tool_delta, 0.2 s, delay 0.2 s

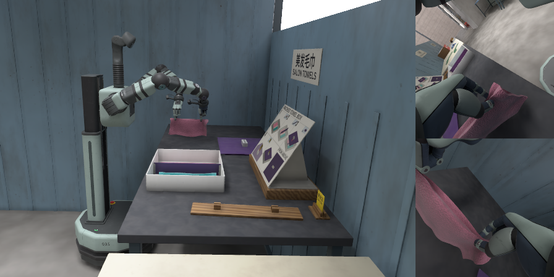R -29 405 1988, -1 100 0, 5 1 100, 0, tips 14 32 103, 14 49 104, 5 37 53, -9 36 47. L -193 404 1995, 1 100 0, 5 0 100, 0, tips 14 -34 102, 13 -51 105, 5 -38 53, -9 -36 47. Base. Camera 1329, 1 26 97, 100 -3 0

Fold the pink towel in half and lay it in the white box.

R495476424500500493500t501513496i501486494m500500500r500500500 L493465425500501492500t501489496i503514495m500500500r500500500 B500500500
